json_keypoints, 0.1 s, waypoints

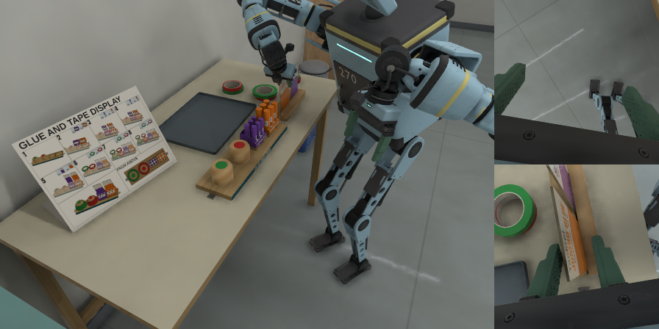R 250 -248 156, -47 -34 -81, -59 81 0, 34. L 395 341 285, 20 1 -98, -12 -99 -3, 110. Base. Camera 979 865 833, -34 -69 -64, -89 46 -3
{"right": {"points": [306.2, -207.3, 254.2, 265.8, -270.0, 156.3, 233.8, -226.0, 156.4]}, "left": {"points": [370.7, 340.4, 402.4, 387.1, 276.8, 282.9, 402.4, 405.6, 286.9]}, "base": [0.0, 0.0, 0.000]}

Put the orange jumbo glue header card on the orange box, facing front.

{"right": {"points": [305.7, -206.4, 249.7, 266.1, -270.1, 152.1, 233.6, -226.5, 152.1]}, "left": {"points": [370.2, 340.0, 403.1, 387.3, 276.3, 283.7, 403.4, 405.0, 287.8]}, "base": [0.1, -0.2, 0.000]}
